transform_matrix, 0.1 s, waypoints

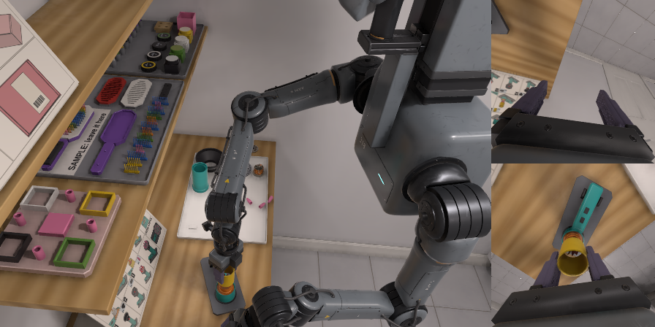R 453 37 136, 0 -1 -100, -71 -70 0, 49. L 478 301 204, 47 6 -88, -2 100 6, 94. Base. Camera 515 698 1175, -11 -73 -67, -99 12 4
right matrix: 0.699 -0.715 0.000 0.453 -0.715 -0.699 -0.006 0.037 0.004 0.004 -1.000 0.136; gripper: 0.049
left matrix: -0.880 -0.017 0.475 0.478 0.014 0.998 0.061 0.301 -0.475 0.060 -0.878 0.204; gripper: 0.094
base: 0.000 0.000 0.000

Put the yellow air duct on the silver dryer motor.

right matrix: 0.705 -0.709 0.000 0.453 -0.709 -0.705 -0.005 0.037 0.004 0.004 -1.000 0.121; gripper: 0.039
left matrix: -0.885 -0.017 0.466 0.478 0.012 0.998 0.059 0.301 -0.466 0.058 -0.883 0.204
